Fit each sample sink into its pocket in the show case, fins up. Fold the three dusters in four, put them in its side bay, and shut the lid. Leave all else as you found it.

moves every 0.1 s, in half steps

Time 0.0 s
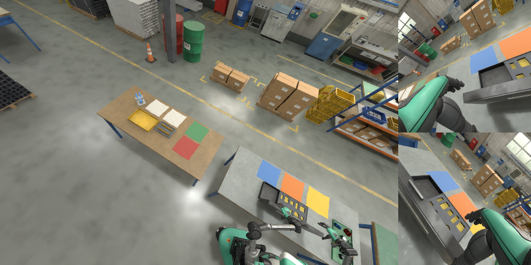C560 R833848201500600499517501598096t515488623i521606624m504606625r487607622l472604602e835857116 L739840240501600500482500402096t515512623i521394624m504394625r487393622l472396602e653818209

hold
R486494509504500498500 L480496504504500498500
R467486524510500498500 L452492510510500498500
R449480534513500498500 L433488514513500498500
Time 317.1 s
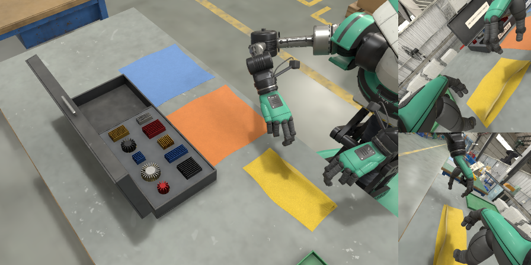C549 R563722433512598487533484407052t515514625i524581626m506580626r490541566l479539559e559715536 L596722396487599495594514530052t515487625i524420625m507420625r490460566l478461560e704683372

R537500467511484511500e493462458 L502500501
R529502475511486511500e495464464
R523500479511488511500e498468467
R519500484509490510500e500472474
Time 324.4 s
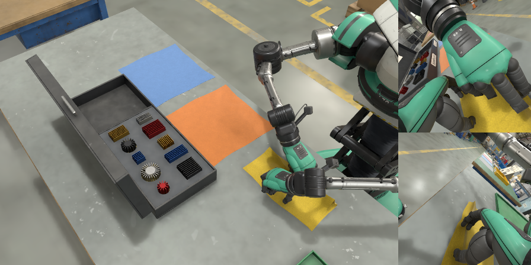C549 R578752417501600498561498421050t515515625i524580626m506579625r490541566l479539559e560717517 L558751402499600500561501421050t515485625i524421625m506421625r490460566l478461560e654705384

hold
R500510500 L501510498
Lm500498501
Ri499501499 L501508498
Lm501498501
Rt500499499
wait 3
Rt500500501
Ri500500501
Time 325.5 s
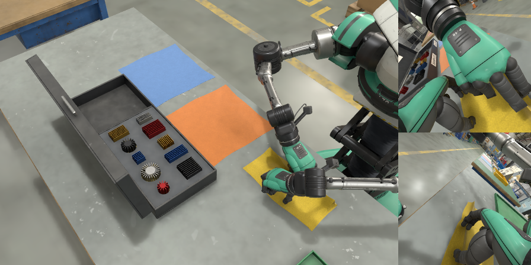C549 R578752417501600497561497421051t515514624i524580625m506579625r490541566l479539559e560717517 L558751402499600500562501421050t515485625i524421625m507421625r490460566l478461560e654705384

R500510500500500500500 Lt501502499
hold
L500510500i500499501
R500508500 L500510500501500498500t500500501
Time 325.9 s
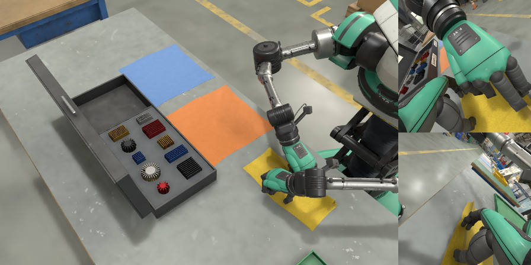C549 R578752417501600497561497421050t515514625i524579626m507579626r490541566l479539559e560717518 L558751402499600500562501421051t516487624i524421626m507421625r490460566l478461560e654705384

Lt499499501
Rm500502500 Lm500499500
Ri499501499
Rt501501499 Lt500499500m499499500
Li501499500
Rt501501500
hold
Rt500505500i500496500m500496500 Lt500495500i500505500m500505500
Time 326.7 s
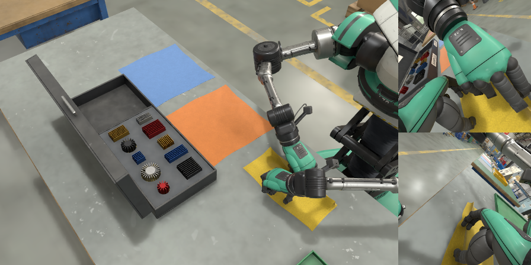C549 R578752417501600497561497421050t515514624i523580625m506580625r490541566l479539559e560717518 L558751402499600501562501421051t515486625i524421626m506420625r490460566l478461560e654705384

R498508499t500505500 L500508500500502500500
Ri500496500m500495500 Lt500495500i500506500m500505500
Rt500504500i500496500m500495500 Lt500495500i500506500m500505500
R500510500m500495500 L499510497i500507500m500505500
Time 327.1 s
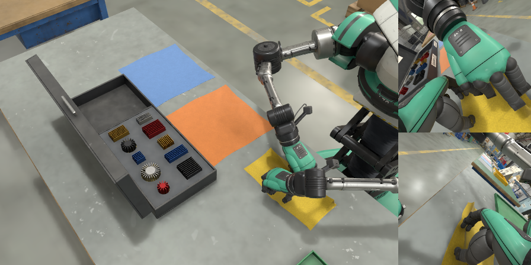C549 R578752417501600497561497421042t515518624i523574625m506575625r490541566l479539559e560717518 L558751402499600501561501421041t515483625i524426626m506426625r490460566l478461560e654705384

Rt500504500i500497500m500495500 Lt500495500i500507500m500505500
R498508499i500497500m500496500 Lt500495500i500507500m500505500
R498508499t501504500i500497500m500496500 L501510498t500495500i500507500m500505500
Rt500504500i500497500m500496500 Lt500494500i500507500m500505500
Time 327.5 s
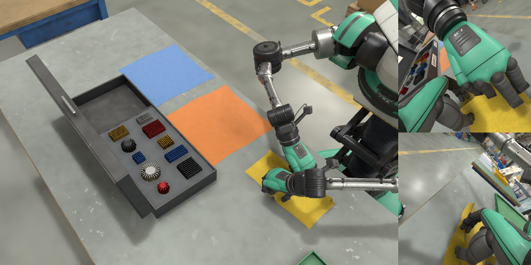C549 R578752417501600497561497421035t515520624i523570625m506570625r490541566l479539559e560717518 L558751402499600501561502421030t515478625i524434626m506433625r490460566l478461560e654705384

R500510500t500504500i500497500m500496500 Lt500494500i500508500m500505500
Rt500504500i500497500m501496500 L499508497t500494500i500508500m500505500
Rt501504500m501496500 Lt500494500i500508499m500505500
Rt501504500i500497500m500496500 L501510498t499494500i500508499m500505500
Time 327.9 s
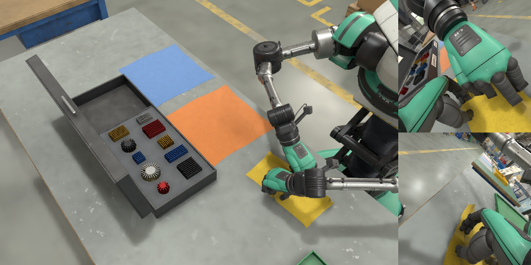C549 R578752417501600497561497421028t514523624i523566625m506566625r490541566l479539559e560717518 L558751402499600501561502421015t516471625i524444626m506439626r490460566l478461560e654705384

R498508499t501505500i500498501m500495500 Lt499494499i499507499m500505499
Ri500498501 Lt499493499i499506499m500505499
Rt500505500i500497500m500495500 Lt500493500i499506499m500505500
R500510500t500505500i500495500m500495500 L498508499t500499500
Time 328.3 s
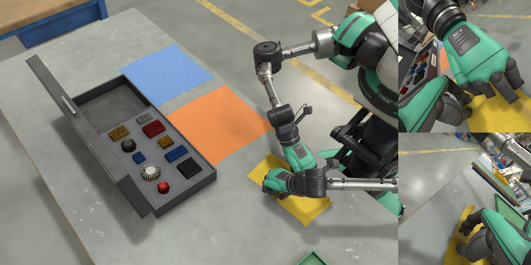C549 R578752417501600497561497421020t515527624i524562625m506562625r490541566l479539559e560717518 L559751402499600501561501421005t515467625i524449626m506446625r490460566l478461560e654705384

Rt500505500m500495500 Lm500504500
R497510501501498498500t500505500i500496500m500495500 Li499502500m500505500
Rt500505500i500496500m500495500
R500510500t500505500i500496500m500495500 Lt500496499m501500500
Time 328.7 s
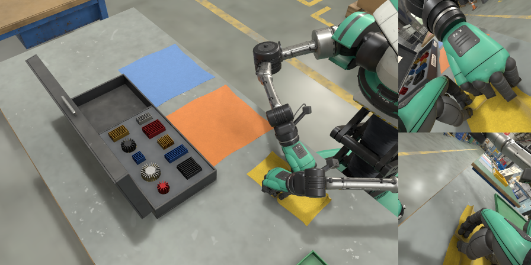C549 R578752417501600497561497421009t515532624i524556625m506557626r490541566l479539559e560717518 L558751402499600501561501421003t515469625i524451625m506451625r490460566l478461560e654705384

Rt500505500i500496500m500494500 Lt501484495i498507497m500503497r500500499l501500499
Rt501506500i500495500m500494500 L499510497t502473490i496513495m499509494r500500497l501500497
R499510502t501502499i500495499m500499499 Lt504465484i494518492m498513491
R499510502i500494499 Lr500500497l501500497
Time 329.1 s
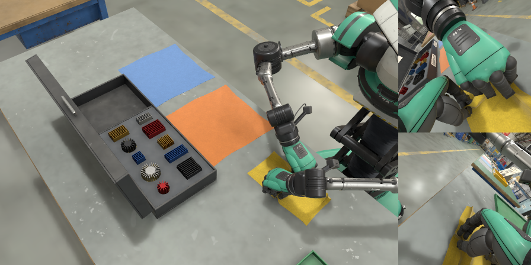C549 R578752417501600497561496421005t514533625i524552626m506554626r490541566l479539559e560717518 L559751402499600501561501421000t515466624i524451625m506452624r490460563l479461557e654705384

Rt501510498i499497499m500495498 Lm498513492r500500497
Rt503523493i497492496m499489495r500500498l500500498 Lt504465484m498514492l500500498
Rt504534486i495487493m499484492r500500497 Lr500500497l500500498
Rt505537482i495485492m499482490l501500497 Lt504464483l500500498
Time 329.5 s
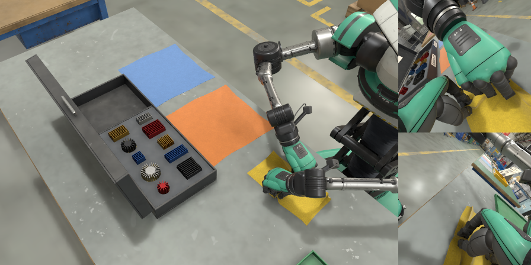C549 R579752417502600497562496421001t513535625i523549625m505553625r490541564l479539558e560717518 L558751402499600501561501421000t515466624i524451625m506452625r490460560l479461554e654705384

Rr500500497 Lr500499497l500499498
Rr500500497l501500498 Ll500499498
Rl500500498
Rt506534483r499500497l500500498 Lr500499499l500499499
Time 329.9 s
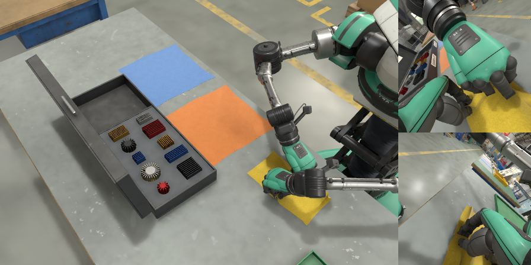C549 R578752417502600497561496421000t514537624i524550625m506554626r491540561l479539555e560717518 L558751402499600501561501421000t515466624i524451625m506452625r490459557l479460552e654705384

Rl500500498
Rr500501497l500501498 L499508497r499499499l500499499
R498500499l500501498 L499500497r499499499l500499499
R498488499r500501498 L499486497
R500476500r499501499l500501499 L499474497r500499499
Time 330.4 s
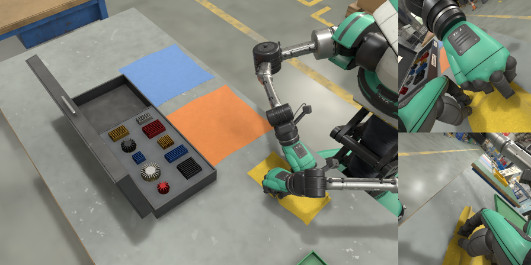C549 R578751417502600497561497421000t514537624i524550625m506554626r490541557l479540552e560717517 L558750402499600501561501421000t515466624i524451625m506452625r490458556l478458551e654705384

R502466501502500501500 L500464500500498500500
R502462501r500501499l500501499 L502462501m499514491r500499500
R500462500r500502499 L502464501
R500464500 L500466500
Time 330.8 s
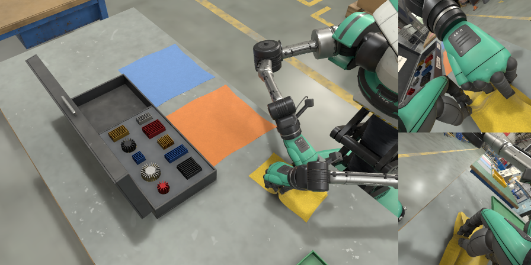C549 R578743417501600498562497421000t514538624i524550625m506553626r490543556l478542551e560714516 L558742402499600501562501421000t515466624i524451625m506452625r490457556l478458551e654701384

R500466500502502501500 L498466499498500499500
R500468500 L500468500
R500472500 L500470500
R500478500 L500478500
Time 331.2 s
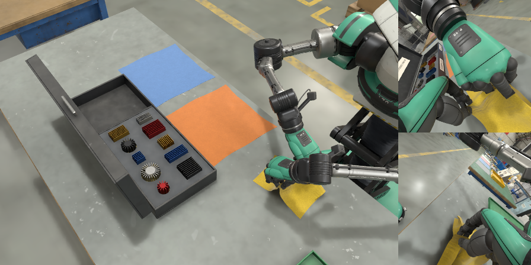C549 R578736417501600499561498421000t514538624i524550625m506553626r490543556l478542551e560711515 L558735402500600500562500421000t515466624i524451625m505452625r490457556l478458551e653698385

R500484500 L500484500
L500492500
R502498501
hold
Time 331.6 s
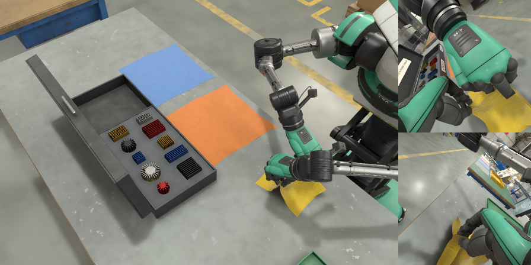C549 R578734416501600499561498421000t514538624i524550625m506553626r490543556l478542551e560710514 L558733402500600500562500421000t515466624i524451625m505452625r490457556l478458551e653698386

hold
R500500500
hold
hold
hold
L502500501
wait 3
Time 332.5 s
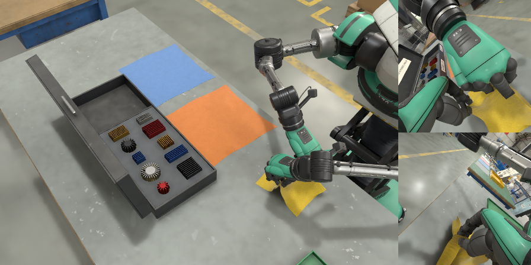C549 R578734416501600499561498421000t514538624i524550625m506553626r490543556l478542551e560710514 L558733402500600500562500421000t515466624i524451625m505452625r490457556l478458551e653698386

R500488500 L500488500e497488503
R502474501 L500476500e496482505
R502458501e500474494 L500460500e493478508
R502450501501500498500 L502450501501500498500
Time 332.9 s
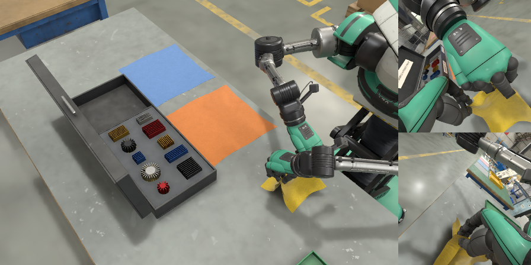C549 R578728416501600499561498421000t514538624i524550625m506553626r490543556l478542551e560707514 L558727401500600500562500421000t515466624i524451625m505452625r490457556l478458551e652695387

R501446498 L503446499
R502450494 L502448494
R505454487500496500500 L506456485500498500500
R508462480500494500500 L510462476500494500500
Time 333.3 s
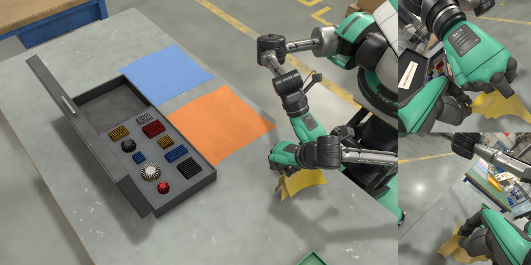C549 R578719415502600499562498421000t514538624i524550625m506553626r490543556l478542551e561702510 L559718400500600500562500422000t515466624i524451625m505452625r490457556l478458551e651690389

R512470470502492501500 L513468467500492500500
R512476466502490501500 L516474459500490500500
R511478461500490500500 L519478454500490500500
R512480460498490499500 L519480452498488499500
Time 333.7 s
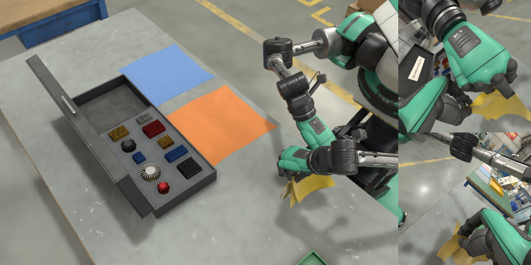C549 R581712407502600500568498426000t514538624i524550625m506553626r490543556l478542551e564698500 L563712390500600501568500427000t515466624i524451625m505452624r490457556l478458551e653688387

R515480458499488502500 L519480452498488499500e516486492
R514480460499488502500 L519480452500490500500e513484494
R512480460500490500500 L519480454500490500500
R510482459500490500500 L519482454500488500500
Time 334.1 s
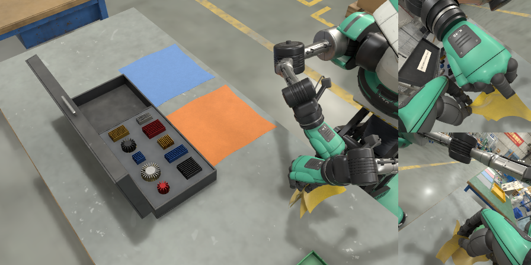C549 R583708398502600500574498432000t514538624i524550625m506553626r490543556l478542551e571694489 L567708380501600500574500433000t515466624i524451625m505452624r490457556l478458551e656685386

R511484463500490500500 L515482457500490500500
R510484470499492502500 L515484463500492500500
R507488477499494502500e533476472 L510488474498494499500
R505492483500496500500e528478479 L507490481498494499500
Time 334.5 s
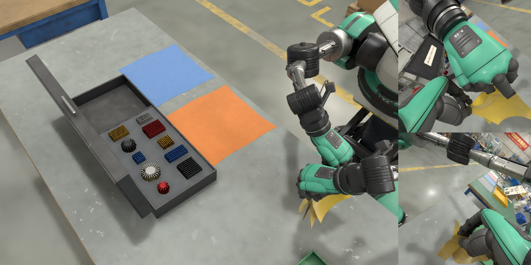C549 R585706391502600500577499437000t514538624i524550625m506553626r490543556l478542551e580689479 L569705373501600500578500437000t515466624i524451625m505452624r490457556l478458551e657684386

R503494493498498499500 L504496491
R501498498
hold
hold
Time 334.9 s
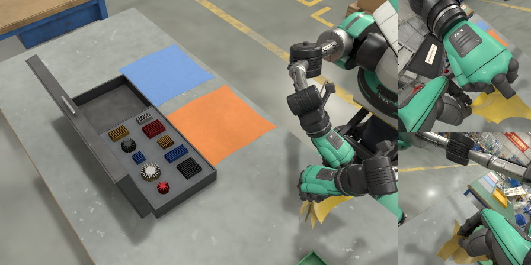C549 R585705391502600499578498437000t514538624i524550625m506553626r490543556l478542551e581688478 L570705372501600500578499438000t515466624i524451625m505452624r490457556l478458551e657684386

hold
hold
hold
R501498503
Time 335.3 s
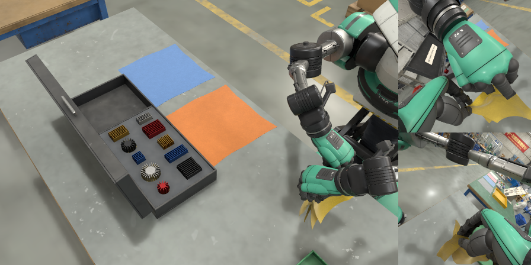C549 R585705391502600499578498437000t514538624i524550625m506553626r490543556l478542551e581688478 L570705372501600500578499438000t515466624i524451625m505452624r490457556l478458551e657684386

hold
hold
hold
hold
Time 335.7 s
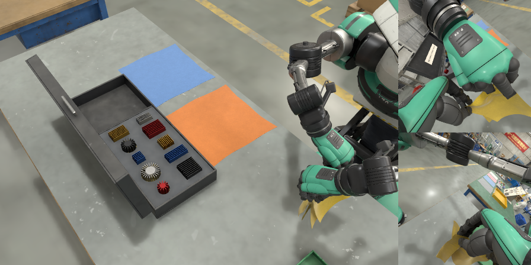C549 R585705391502600499578498437000t514538624i524550625m506553626r490543556l478542551e581688479 L570705372501600500578499438000t515466624i524451625m505452624r490457556l478458551e657684386

hold
hold
hold
hold
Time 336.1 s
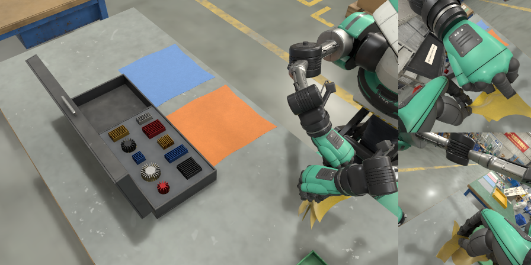C549 R585705391502600499578498437000t514538624i524550625m506553626r490543556l478542551e581688479 L570705372501600500578499438000t515466624i524451625m505452624r490457556l478458551e657684386

hold
hold
hold
hold
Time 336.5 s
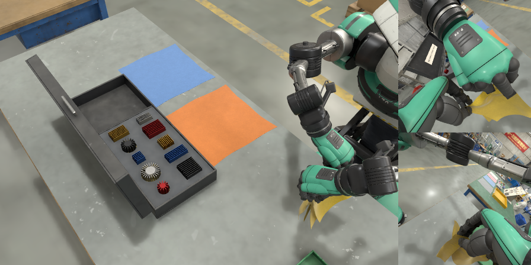C549 R585705391502600499578498437000t514538624i524550625m506553626r490543556l478542551e581688479 L570705372501600500578499438000t515466624i524451625m505452624r490457556l478458551e657684386

B500499500
B501495499
B502488498
L499498504500500500500 B504479497
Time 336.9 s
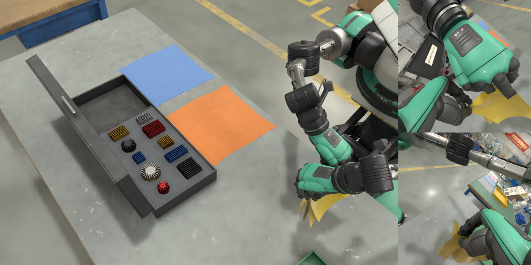C549 R583705393502600500578498437000t514538624i524550625m506553626r490543556l478542551e579688480 L567705374500600500578500438000t515466624i524451625m505452624r490457556l478458551e655684387

B505471496
B506464494
B507458493
B508452492
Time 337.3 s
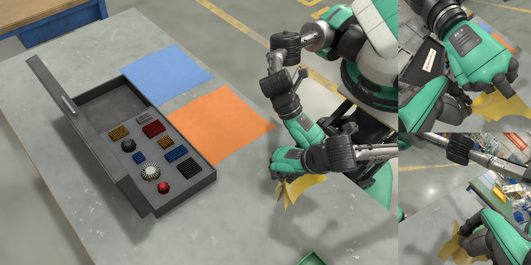C549 R568705406502600499576498435000t514538624i524550625m506553626r490543556l478542551e568688492 L552704388500600500577500436000t515466624i524451625m505452624r490457556l478458551e643684398

B509446492
L497500503 B510441491
B511437490
B511434489
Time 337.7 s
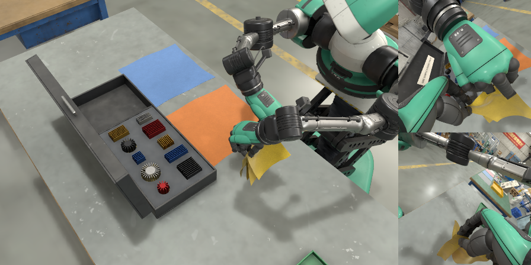C549 R546705428502600499574498433000t514538624i524550625m506553626r490543556l478542551e549688513 L529705410501600500575500434000t515466624i524451625m505452624r490457556l478458551e621684416

B511431489
B511430489
B512430489
B512430489
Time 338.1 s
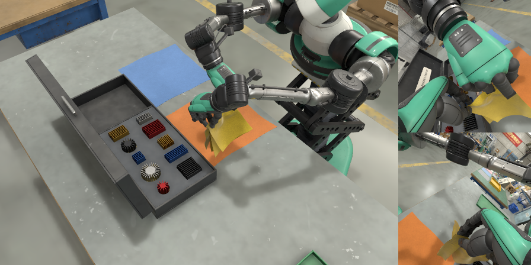C549 R521705454502600499572498431000t514538624i524550625m506553626r490543556l478542551e527688538 L504704436501600500573500432000t515466624i524451625m505452624r490457556l478458551e596684439

B511431489
B511433489
B511436490
B510440491
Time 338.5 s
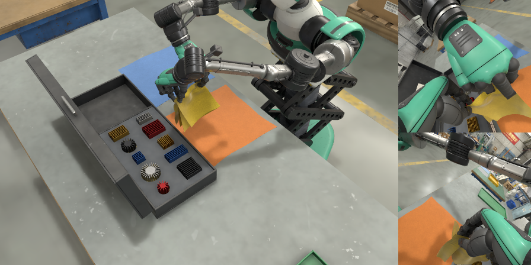C549 R499705479502600499570498429000t514538624i524550625m506553626r490543556l478542551e507688563 L481704462501600500571499429000t515466624i524451625m505452624r490457556l478458551e572684462

B509445491
B508451492
B507457493
B506463494
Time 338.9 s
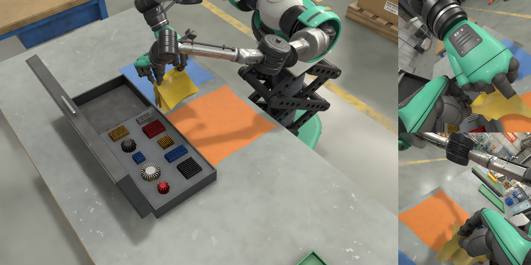C549 R483705497502600499568498427000t514538624i524550625m506553626r490543556l478542551e492688583 L465705481501600500569499428000t515466624i524451625m505452624r490457556l478458551e555684480

B505470495
B504478496
B503485498
hold
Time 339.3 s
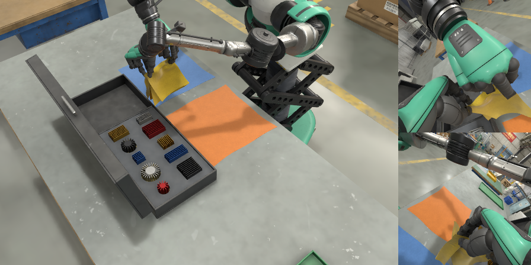C549 R476705505502600499568498426000t514538624i524550625m506553626r490543556l478542551e485688592 L458705489501600500568499427000t515466624i524451625m505452624r490457556l478458551e547684489

B502498499
B506498498
B511495497
R495502502 B516493495
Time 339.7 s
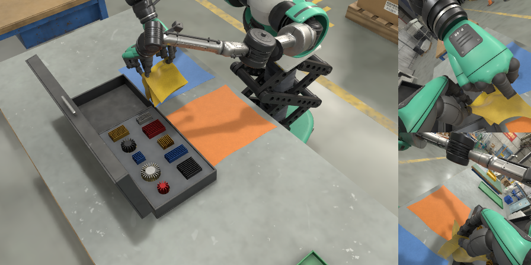C549 R473705505502600499567498426000t514538624i524550625m506553626r490543556l478542551e483688592 L455704489500600500568500427000t515466624i524451625m505452624r490457556l478458551e544684489

B521491493
B525490493
B527488492
B529487491
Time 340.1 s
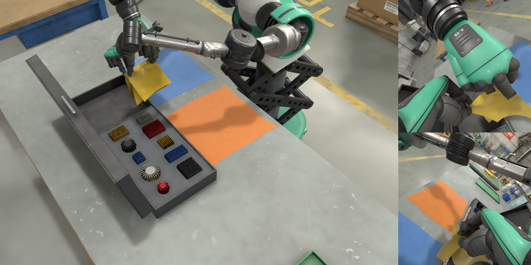C549 R459705507502600499565498424000t514538624i524550625m506553626r490543556l478542551e471688594 L440705491501600500566500425000t515466624i524451625m505452624r490457556l478458551e531684489

B531487491
B533487491
B532486490
B531487491
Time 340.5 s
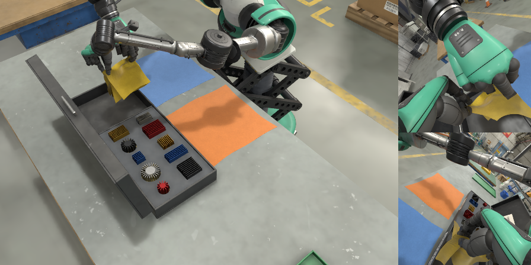C549 R441705509502600499563498422000t514538624i524550625m506553626r490543556l478542551e456688595 L421705493501600500564500423000t515466624i524451625m505452624r490457556l478458551e513684489

B529488491
B527489492
B524490493
B520491494
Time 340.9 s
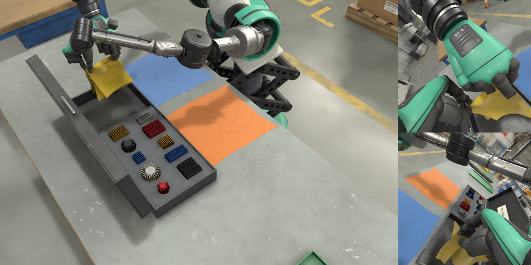C549 R427705511502600499561498421000t514538624i524550625m506553626r490543556l478542551e444688597 L407705496501600500562500422000t515466624i524451625m505452624r490457556l478458551e497684489

B516493495
B511495497
B506498498
hold
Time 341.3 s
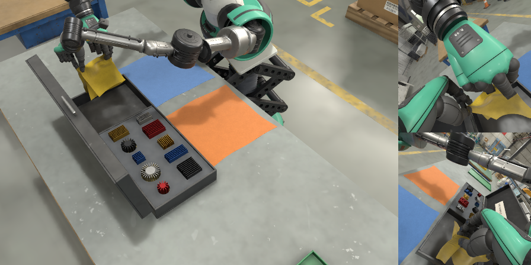C549 R421705512502600499561498421000t514538624i524550625m506553626r490543556l478542551e438688598 L401705497501600500562499421000t515466624i524451625m505452624r490457556l478458551e491684490

hold
hold
hold
hold
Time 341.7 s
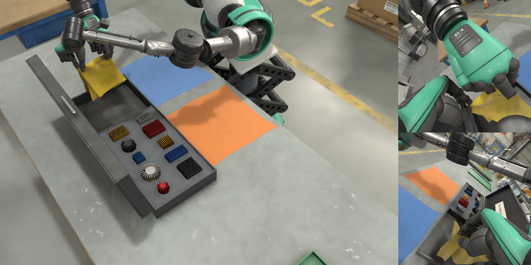C549 R422705512502600499561498421000t514538624i524550625m506553626r490543556l478542551e438688598 L402705497501600500562500421000t515466624i524451625m505452624r490457556l478458551e491684490

hold
hold
hold
hold
